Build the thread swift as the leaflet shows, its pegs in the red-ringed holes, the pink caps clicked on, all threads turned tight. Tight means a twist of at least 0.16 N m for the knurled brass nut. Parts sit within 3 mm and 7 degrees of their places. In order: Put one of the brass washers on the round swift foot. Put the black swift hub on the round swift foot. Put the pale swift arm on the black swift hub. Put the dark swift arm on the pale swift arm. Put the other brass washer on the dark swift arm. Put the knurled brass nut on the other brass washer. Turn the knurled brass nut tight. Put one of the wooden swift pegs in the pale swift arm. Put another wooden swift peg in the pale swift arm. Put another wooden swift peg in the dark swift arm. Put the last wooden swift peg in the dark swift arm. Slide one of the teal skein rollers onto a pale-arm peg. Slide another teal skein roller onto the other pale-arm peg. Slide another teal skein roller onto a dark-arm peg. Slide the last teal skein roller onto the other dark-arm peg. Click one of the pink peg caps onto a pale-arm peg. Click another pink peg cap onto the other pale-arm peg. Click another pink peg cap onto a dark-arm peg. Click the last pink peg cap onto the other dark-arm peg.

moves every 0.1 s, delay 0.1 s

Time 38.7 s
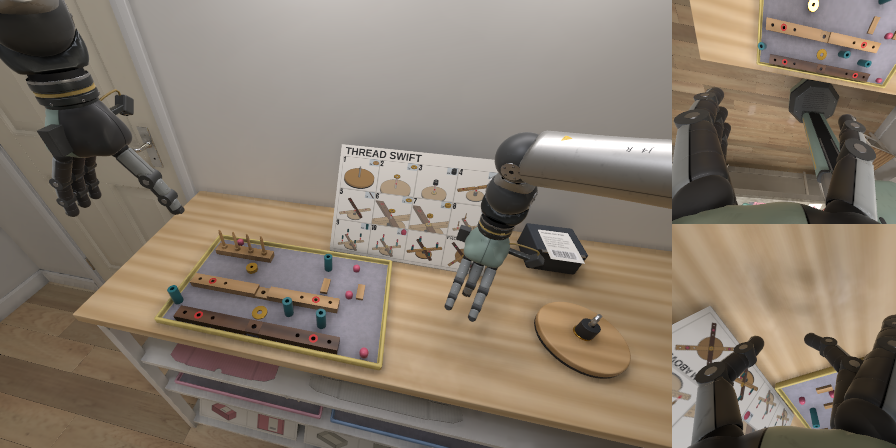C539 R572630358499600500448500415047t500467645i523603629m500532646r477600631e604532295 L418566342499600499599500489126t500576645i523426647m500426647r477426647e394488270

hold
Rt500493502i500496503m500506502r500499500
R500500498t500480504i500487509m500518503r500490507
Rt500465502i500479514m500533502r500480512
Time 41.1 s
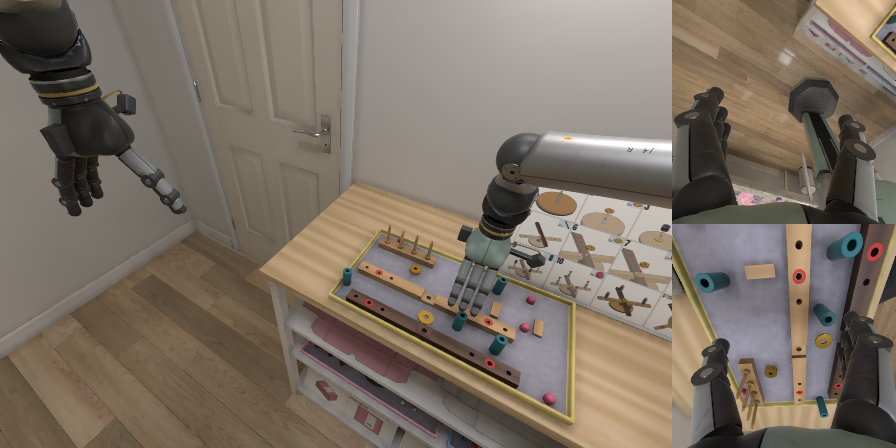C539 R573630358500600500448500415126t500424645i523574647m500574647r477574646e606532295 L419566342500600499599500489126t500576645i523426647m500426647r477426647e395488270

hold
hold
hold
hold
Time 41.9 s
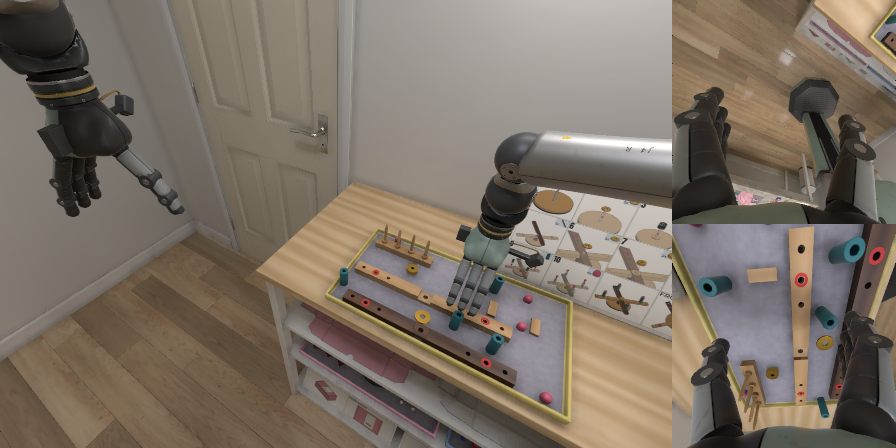C539 R571630358499600500448499415126t500424645i523574647m500574647r477574646e604532295 L418566342499600499599501489126t500576645i523426647m500426647r477426647e393488270

R460508512t500510500i500490500m500491500r500490500
R453509515t500511500i500490500m500490500r500490500
R454509514t500510500i500490500m500489500r500489500
R460508512t500508500i500489500m500489500r500489500
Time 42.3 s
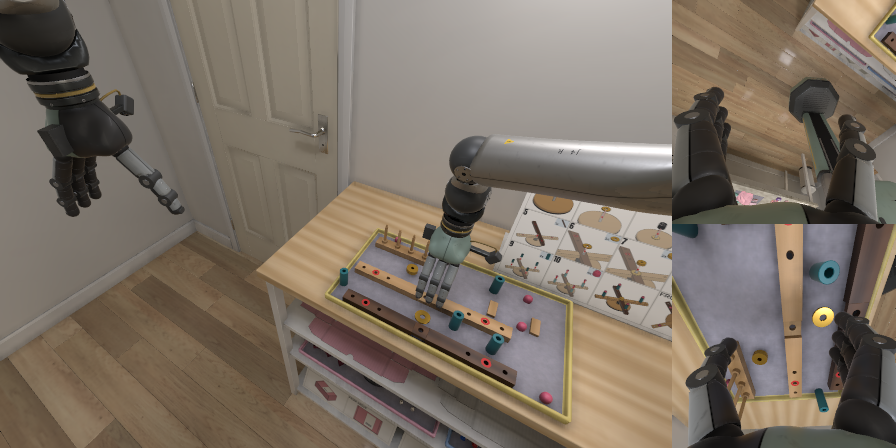C539 R554634364499600499448499415110t500435645i523563647m500563647r477562647e593535303 L418566342499600499599500489126t500576645i523426647m500426647r477426647e394488270

R471508509t500506500i500489500m500489500r500489500
R481508505t500505500i500489500m500489500r500488500
R490509502501500500500t500506500i500489500m500489500r500488500
R497510500t500507500i500489500m500489500r500488500
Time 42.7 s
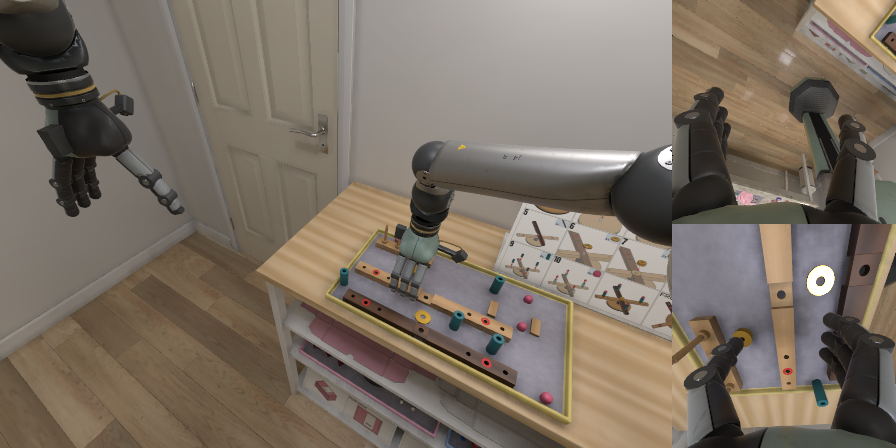C539 R542638368500600500448499415090t500442645i523550647m500550647r477549647e580539308 L418566342499600499599500489126t500576645i523426647m500426647r477426647e394488270

R501507499t500509500i500489500m500489500r500488500
Rt500510500i500489500m500489500r500488500
Rt500510500i500488500m500488500r500489500
Rt500510500i500495500m500495500r500495500
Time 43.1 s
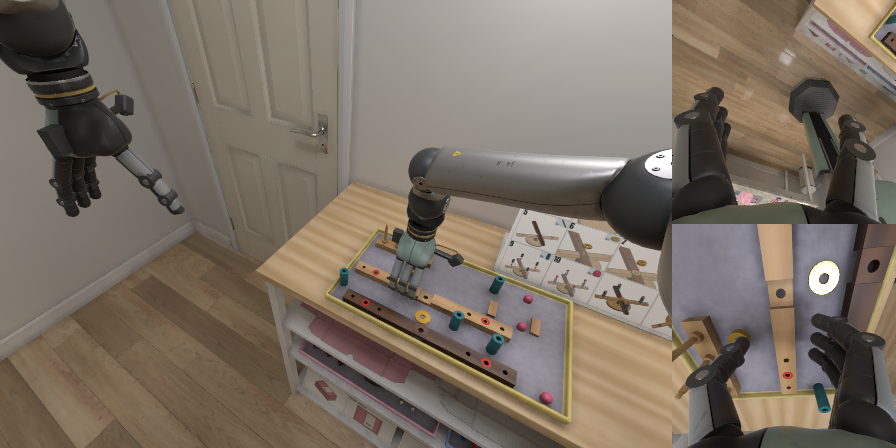C539 R541640368500600500448500415069t500451646i523537647m500537647r477535647e579541309 L418566342499600499599500489126t500576645i523426647m500426647r477426647e394488270

Rt500510500i500495500m500495500r500496500
Rt500509500i500497500m500497500
Rt500510500
Rt500502499i500497499m500497499r500498499
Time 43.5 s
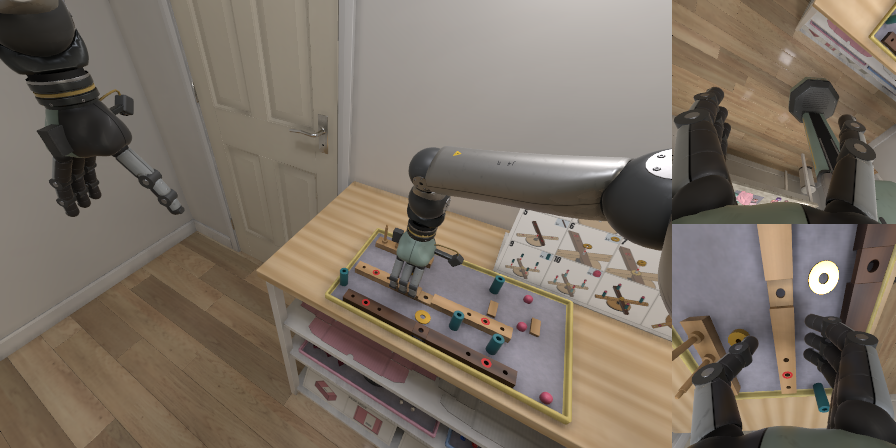C539 R541640368500600500448500415053t500461646i523531647m500531647r477531647e579541309 L418566342500600499599500489126t500576645i523426647m500426647r477426647e394488270

Rt500501500i500499500m500499500r500499500
Rt500502500
Rt500503499i500499500m500499500r500499500
Rt500510498i500495499m500495499r500496499
Rt500503500i500500499m500500499r500501500
Rt500502500i500501500m500501500r500501500
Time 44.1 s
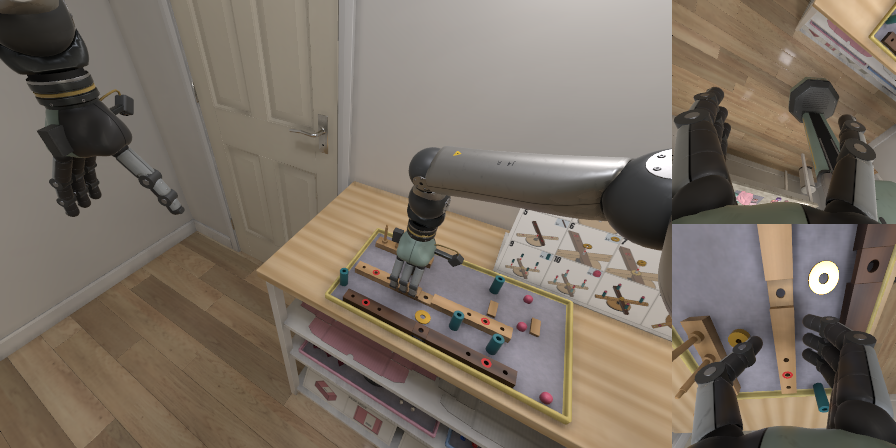C539 R541640368500600500448500415045t500466645i523529647m500529647r477529646e579541309 L418566342500600499599500489126t500576645i523426647m500426647r477426647e394488270

hold
R500500499
R500507499
R499514499
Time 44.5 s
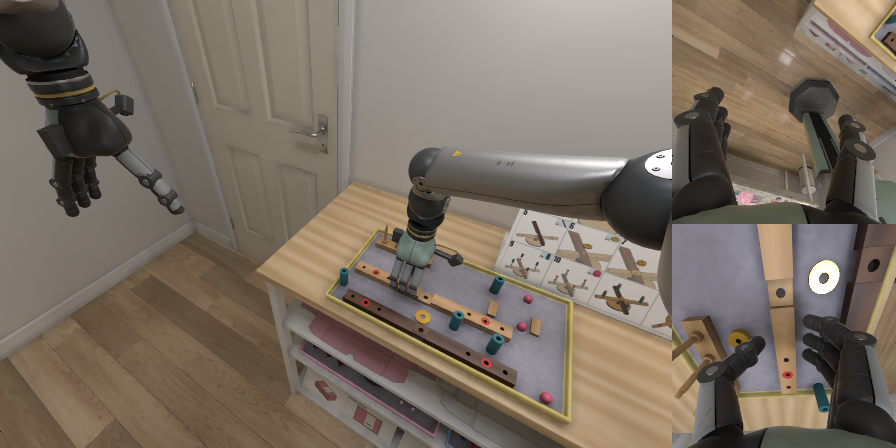C539 R541641368500600500448500415043t500469645i523530647m500530647r477529646e579541309 L418566342500600499599500489126t500576645i523426647m500426647r477426647e394488270

R500515499
R501511499
R501505498
hold
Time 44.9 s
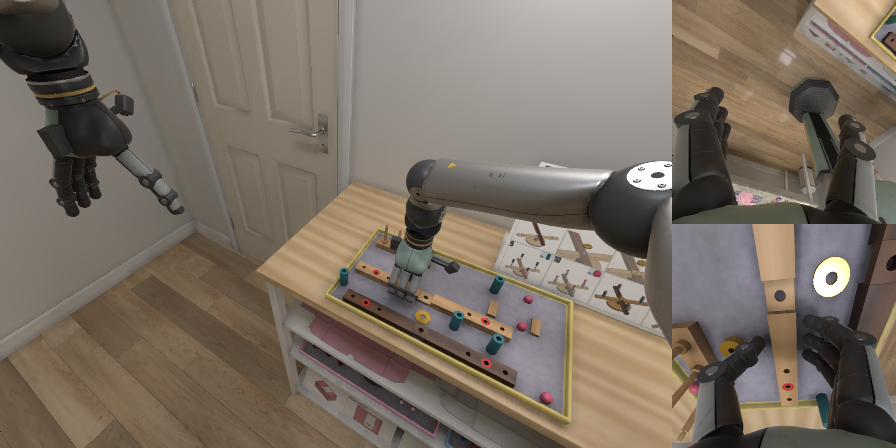C539 R541647368500600500448500415043t500469645i523530647m500530647r477529646e578545309 L418566342500600499599500489126t500576645i523426647m500426647r477426647e394488270

hold
hold
R500500499t500501500i500499500m500499500r500499500
R500501499t500504500i500495500m500495500r500496500
R501501499t500508500i500492500m500492500r500492500
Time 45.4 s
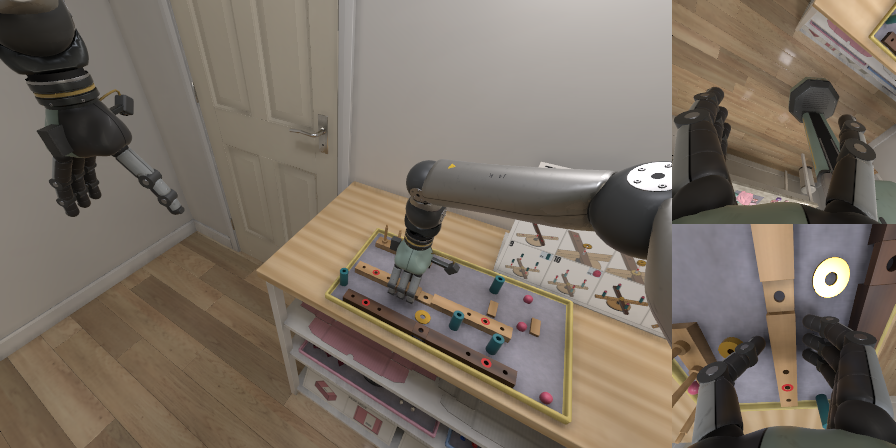C539 R541647368500600500448500415043t500469645i523530647m500530647r477529646e579545309 L418566342500600499599500489126t500576645i523426647m500426647r477426647e394488270

Rt500511500i500489500m500489500r500490500
Rt500502500i500499500m500499500r500499500
Rt500510497i500495499m500495499r500495499
Rt500503499i500498499m500498499r500499499
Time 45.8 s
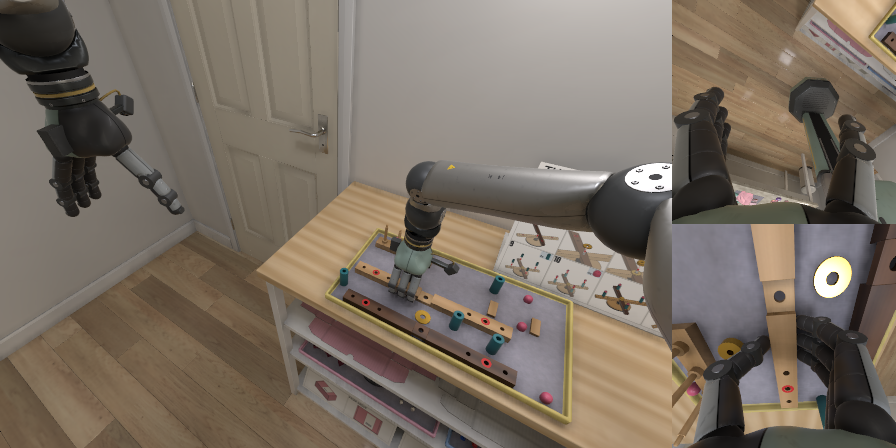C539 R541647368500600500448500415028t500476645i523522647m500522647r477522646e578546309 L418566342500600499599500489126t500576645i523426647m500426647r477426647e394488270

Rt500513496i500492498m500492498r500493498
Rt500520493i500488497m500488497r500489497
Rt500524490i500486496m500486496r500487496
hold
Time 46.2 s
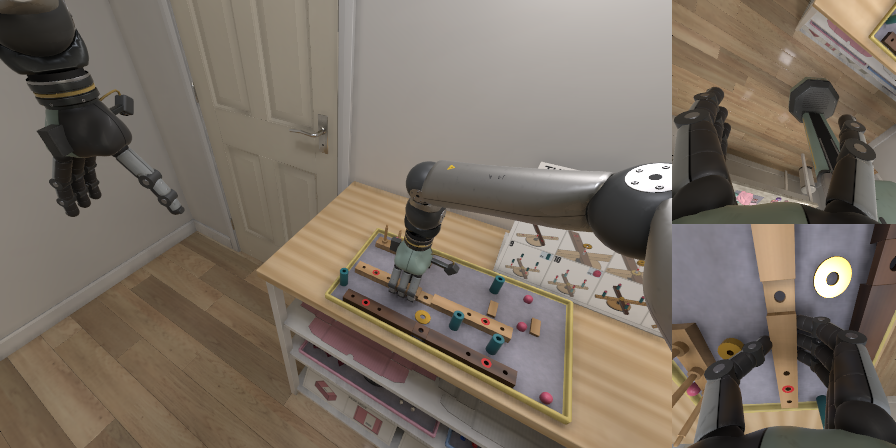C539 R541647368500600500448500415025t500478644i523521646m500521646r477521646e578546309 L418566342500600499599500489126t500576645i523426647m500426647r477426647e394488270

R501498498
R501491498e497493500
R503483498
R510481495500497500500
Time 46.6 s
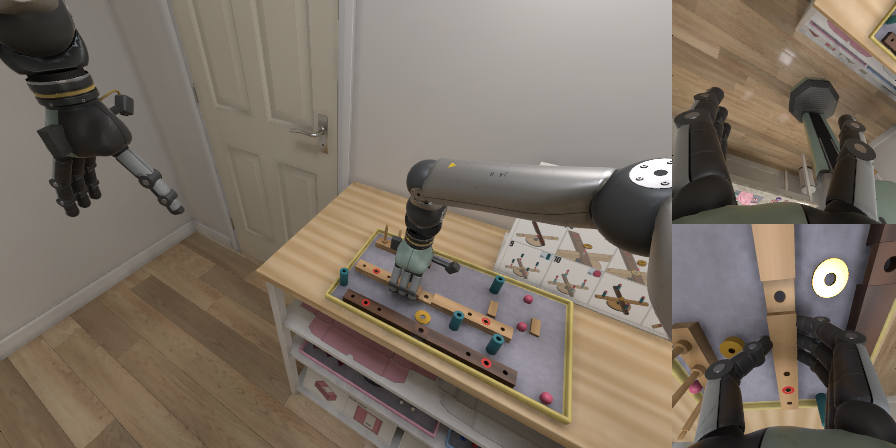C539 R541645368500600500448500415024t500478644i523520647m500520646r477520646e578544309 L418566342499600499599500489126t500576645i523426647m500426647r477426647e394488270

R519483491500495500500
R532482486500492500500
R543479482500488500500
R548477480500486500500
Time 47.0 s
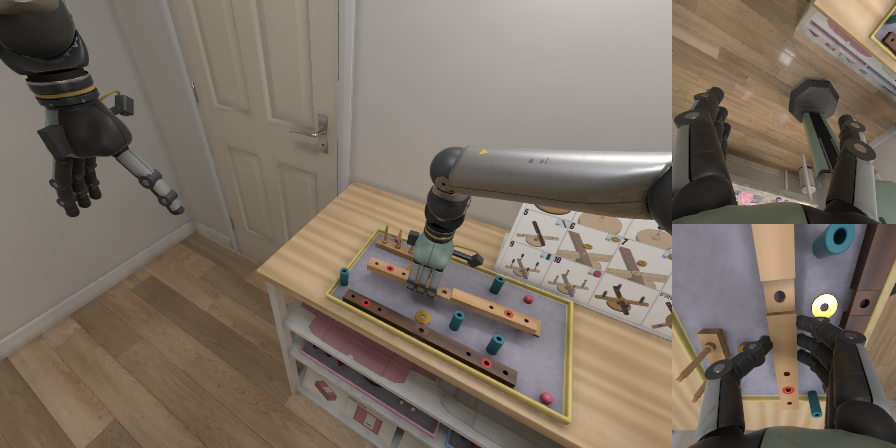C539 R552637364500600500457500410024t500479644i523520647m500520646r477520646e587538305 L418566342500600499599500489126t500576645i523426647m500426647r477426647e394488270

R550476479499486500500
R551475479499486500500e533480473
R551475479500486500500e531481471
R548476479500486500500e527485472
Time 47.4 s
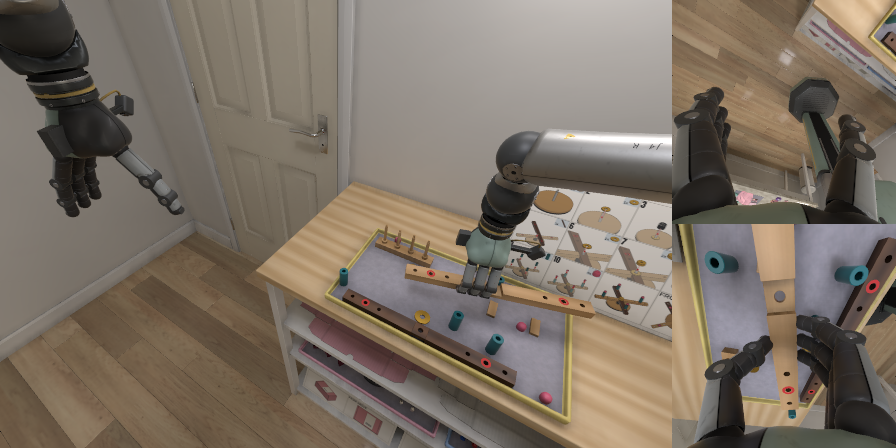C539 R574627355499600500477500403024t500479644i523520647m500520646r477520646e604529294 L418566342500600499599500489126t500576645i523426647m500426647r477426647e393488270

R547477480499487500500e524487472
R540480483500489500500
R532484486500491499500
R521489490499494499500
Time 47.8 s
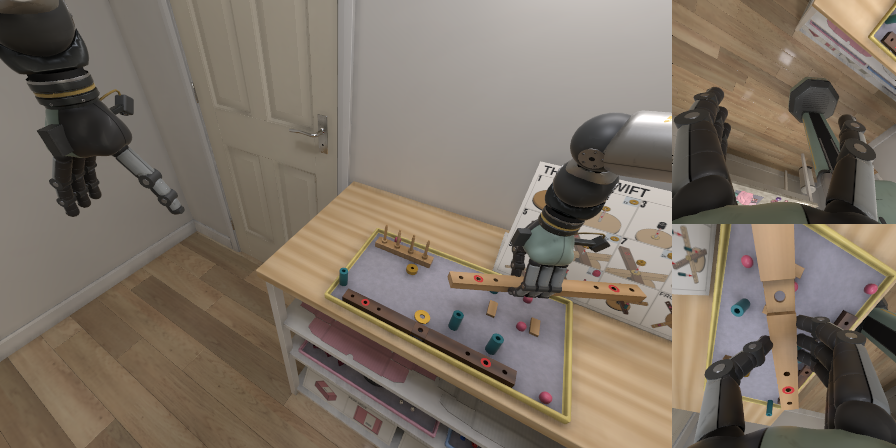C539 R593618348499600501496500400024t500479644i523520647m500520646r477520646e616523281 L418566342499600499599500489126t500576645i523426647m500426647r477426647e393488270

R513492494499496499500i500486495m500486495
R506496497
R501498498
hold
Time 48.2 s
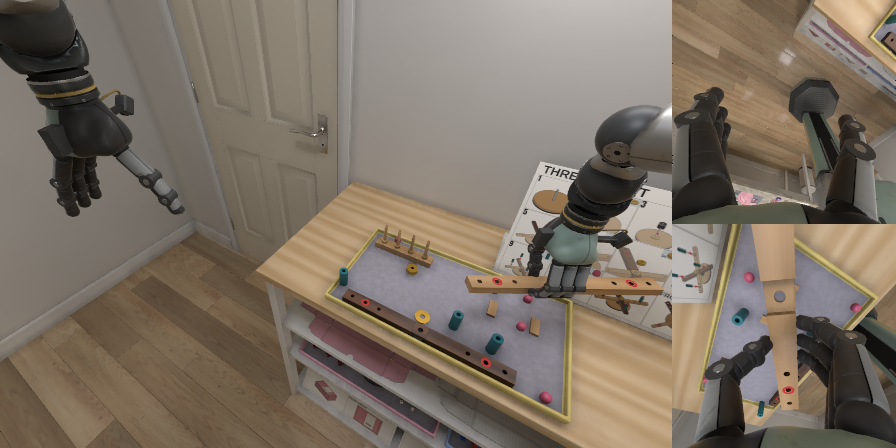C539 R598615345500600499501499400024t500479644i523520647m500520646r477520646e619522277 L418566342499600499599500489126t500576645i523426647m500426647r477426647e393488270

hold
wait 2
R499499500
hold
hold
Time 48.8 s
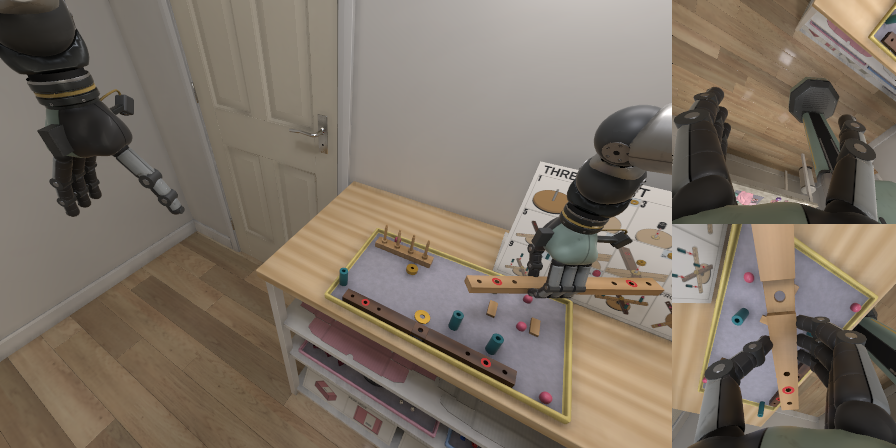C539 R598615346500600499501499400024t500479644i523520647m500520646r477520646e619522277 L418566342499600499599501489126t500576645i523426647m500426647r477426647e393488270

hold
B499497496
B497489484
R502499498501500500500 B493478467
B489467452
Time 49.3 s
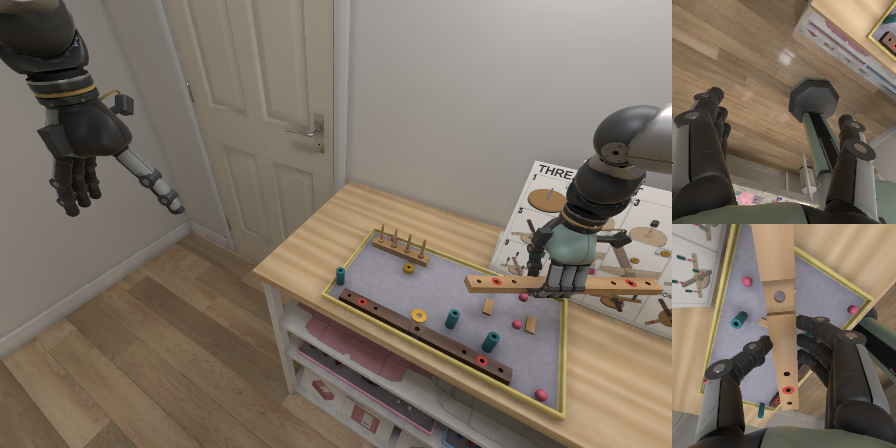C539 R598615346500600499501499400024t500479644i523520647m500520646r477520646e620522277 L418566342500600499599500489126t500576645i523426647m500426647r477426647e395488269

B486460441
R505500497 B484456436
B484457436
B486461442
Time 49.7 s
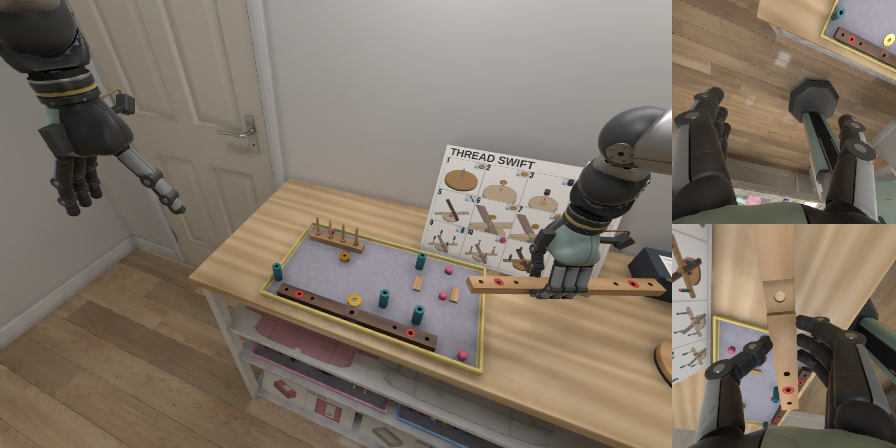C539 R598616345499600500501500400024t500479644i523520647m500520646r477520646e619522276 L418565342499600499599501489126t500576645i523426647m500426647r477426647e393488269

L494501499 B489469452
B493479467
B497490484
hold
